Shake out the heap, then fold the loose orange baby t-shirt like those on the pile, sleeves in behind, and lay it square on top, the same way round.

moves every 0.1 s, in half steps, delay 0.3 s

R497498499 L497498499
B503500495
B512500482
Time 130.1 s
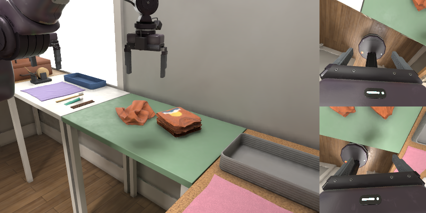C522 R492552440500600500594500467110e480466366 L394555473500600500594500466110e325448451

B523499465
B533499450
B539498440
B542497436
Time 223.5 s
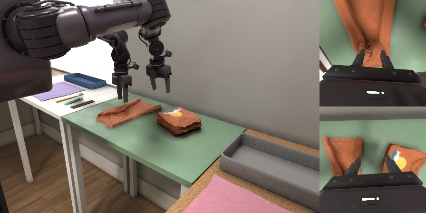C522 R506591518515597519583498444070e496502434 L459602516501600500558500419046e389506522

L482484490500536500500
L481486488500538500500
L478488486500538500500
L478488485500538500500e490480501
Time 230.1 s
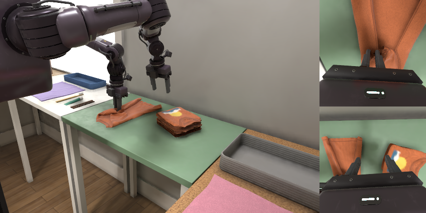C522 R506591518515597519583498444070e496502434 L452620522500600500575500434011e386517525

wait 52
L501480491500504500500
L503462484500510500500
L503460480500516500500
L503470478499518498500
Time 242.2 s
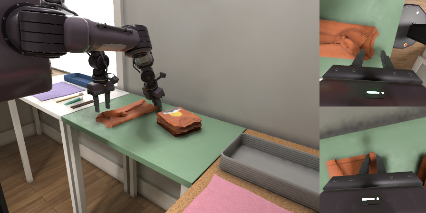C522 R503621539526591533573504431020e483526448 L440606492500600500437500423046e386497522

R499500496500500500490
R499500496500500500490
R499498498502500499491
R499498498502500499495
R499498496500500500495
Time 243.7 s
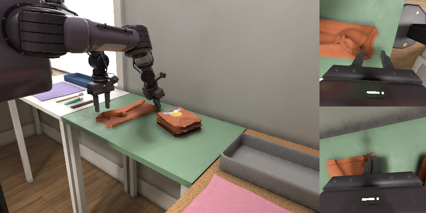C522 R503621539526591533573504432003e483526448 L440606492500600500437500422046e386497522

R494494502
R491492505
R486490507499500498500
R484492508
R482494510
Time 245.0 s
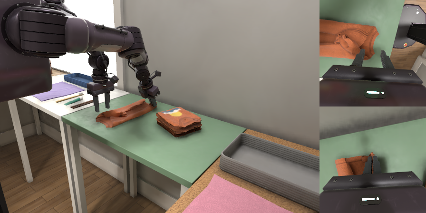C522 R497620544527591533573503432003e477527452 L440606492500600500437500422046e386497522

hold
R505498490
R514496485
R519496481
R517498481500500500523
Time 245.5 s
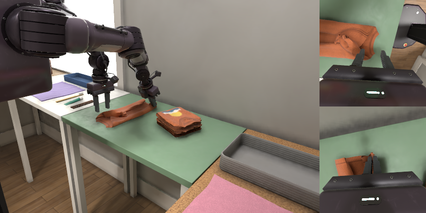C522 R497620543527591533573503432003e477527451 L440606492500600500437500422046e386497522

R511498488
hold
R499498496
hold
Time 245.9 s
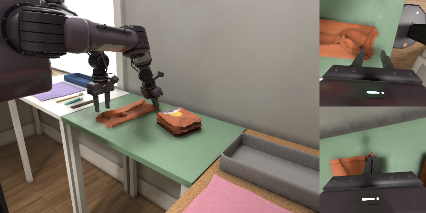C522 R501620540527591533573503432003e481526449 L440606492500600500437500422046e386497522

hold
hold
hold
hold
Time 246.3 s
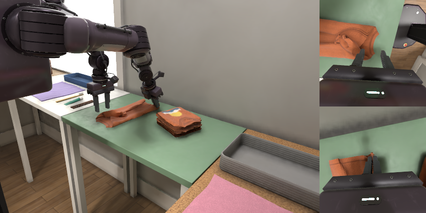C522 R501620540527590533573503432003e481526449 L440606492500600500437500422046e386497522

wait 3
R499496498
R499492498
R499490496
R499482496e498488501
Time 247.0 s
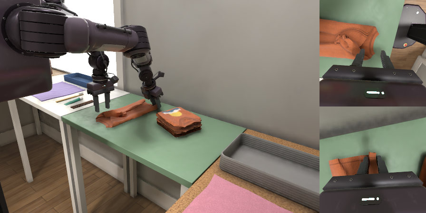C522 R501620540527591533573503431026e481526449 L440606492500600500437500422046e386497522

R499472496500500500504e500480500
R498460494497494499500
R497456491494488500520
R496454489491484499500
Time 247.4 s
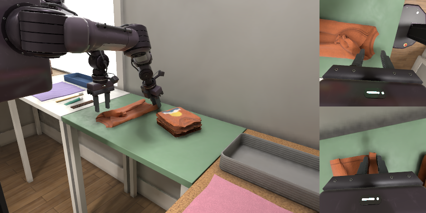C522 R501617540527590533573503432026e482523448 L440606492500600500437500422046e386497522

R496458489490482497500
R496466489491478499500
R497474486491476499500
R497478486493474498500
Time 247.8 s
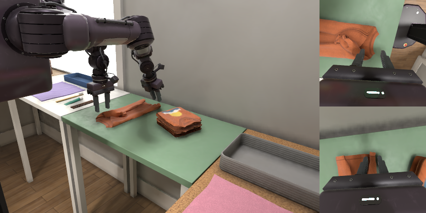C522 R501608539525592531579499439040e485516447 L440606492500600500437500422046e386497522

R495480487493474498500
R495478487491472499500
R495478485491470499500
R495480485490470497500e497478499
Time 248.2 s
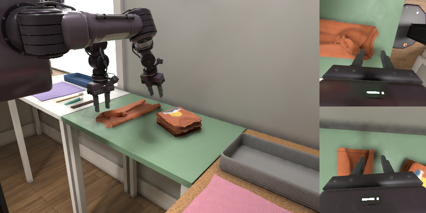C522 R500603537521593530589495455046e487512445 L440606492500600500437500422046e386497522

R497482484490470497500e494478502
R495480485491468499500
R495482485489468500500
R496486482489468498500 L499500498
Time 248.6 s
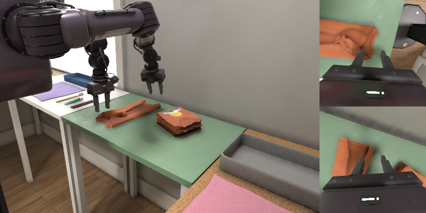C522 R500599534516595527597491476046e488506444 L440606492500600500437500422046e386497522

R497484484490466497500
R496486482490466497500
R496488482489468498500
R496488482489468500500
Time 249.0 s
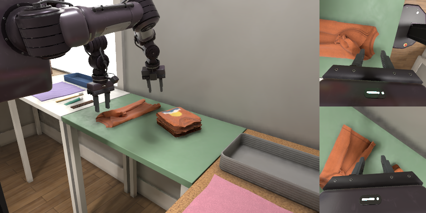C522 R499595531511597523599489502046e488503443 L441606492500600500437500422046e386497522

R497490484491468499500
R497492484490470497500
R497492484490470497500
R498492484491472499500e491504510
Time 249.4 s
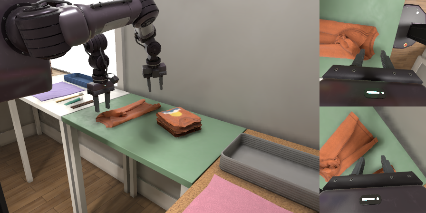C522 R499593528507598518595488528046e487500443 L440606492500600500437500422046e386497522

R498494484491474499500e493510509
R497496486493474498500e493514511
R496496489493476498500
R497498486493478498500
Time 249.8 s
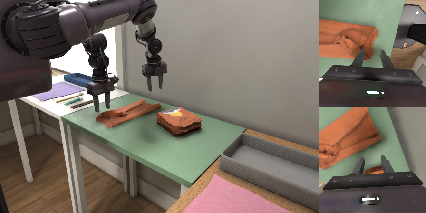C522 R499592525505599512587490549046e485499444 L440606492500600500437500422046e386497522

R497498486493480498500e489510512
R500498487493482498500e489512512
R499500490496484499500
hold
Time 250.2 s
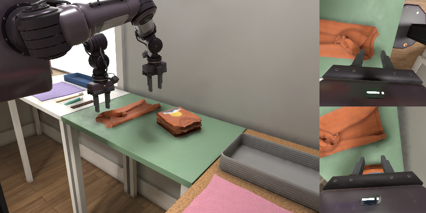C522 R499591522504600508576492564046e485499445 L441606492500600500437500422046e386497522

R499498496500498500500
hold
hold
L501500502500494500500
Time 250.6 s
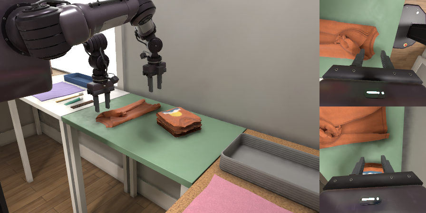C522 R499591521504600506570493571046e484499445 L441606492500600500437500422046e386497522

L503500508500486500500
L504500511500482500500
L505500513500480500500
L506502517500476500500
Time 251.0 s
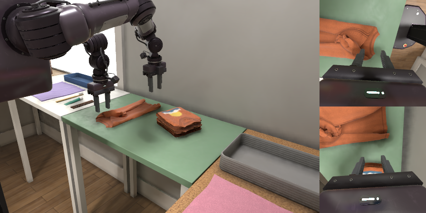C522 R499591521504600506570493571046e484499445 L441606493500600500441500419046e386497523

L509504520500474500500
L510506524500474500500e503510501
L511508526500474500500e508508497
L512510528500474500500e504514501
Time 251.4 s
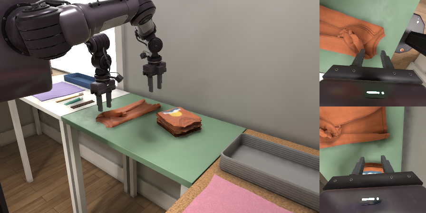C522 R499591521504600506570493571046e484499445 L443607497500600500456500410046e385499524

L512514528500474500500e506518500
L510522528502476499500e510524499
L509532525502480499500
L505536513500488500500
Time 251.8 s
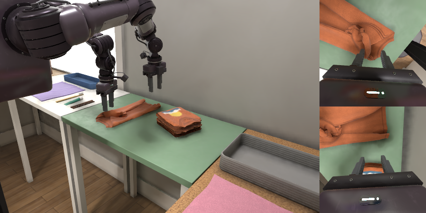C522 R499591521504600506570493571046e484499445 L446610503500600499475499403046e385502524

L501534497
L497520478500502500500
L494508464502506499500
L492502460502510499500
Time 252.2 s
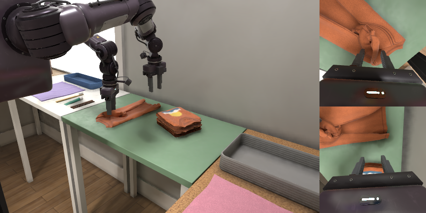C522 R499591521504600506570493571046e484499445 L447617506500600499484499401046e387507524

L493502462500514500500
L493500468500516500500
L493500473500516500500
L492500477500516500500
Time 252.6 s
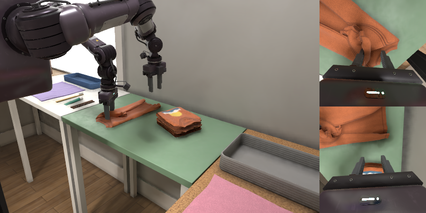C522 R499591521504600506570493571046e484499445 L446619498500600500477500403046e389508523

L492500482500516500500e505492496
L491496486500516500500
L490494489500516500500
L491492493499516498500
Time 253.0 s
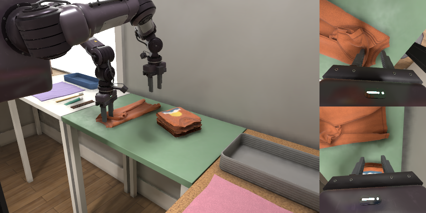C522 R499591521504600506570493571046e484499445 L445619494500600500466500406046e391507522

L491494493500518500500
L491494493500518500500
L493494492500516500500
L492492494500516500500
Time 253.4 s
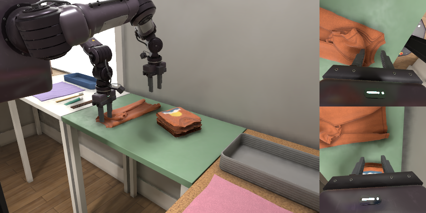C522 R499591521504600506570493571046e484499445 L443618492500600500454500411046e390505522

L491494493500516500500
L492494494500516500500
L492496496500516500500
L495496498
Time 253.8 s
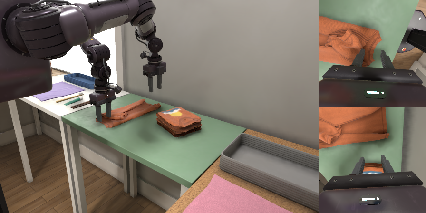C522 R499591521504600506570493571046e484499445 L441617491500600500443500418046e390504522

L497498499500502500500
hold
L499500498
hold
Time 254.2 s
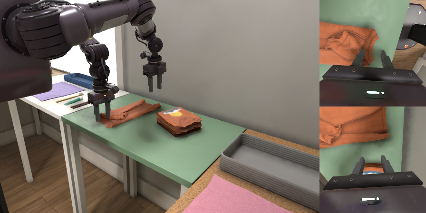C522 R499591521504600506570493571046e484499445 L441616490500600500437500422046e390503522

hold
L495504498
L492510496
L490514497e504506499
L492516496
L495518498
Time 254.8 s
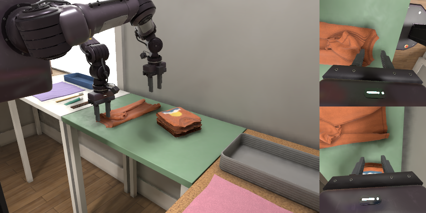C522 R499591521504600506570493571046e484499445 L440617490500600500437500422046e390504522

L497518499
L498516501
L497514499
hold
